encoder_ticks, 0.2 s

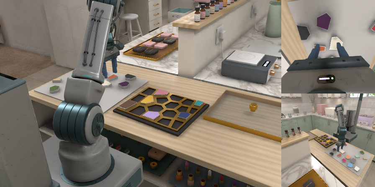R joints -15 39 27 89 -20 58 -42, 533 303 62, 0 -1 -100, -100 1 0, 58. Torso joints 478. Camera -381 -544 609, 71 53 -47, 57 -82 -5
1879,2486,2351,3059,1825,2703,1570,58,478

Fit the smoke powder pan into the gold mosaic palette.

1803,2542,2348,2956,1818,2747,1612,63,478
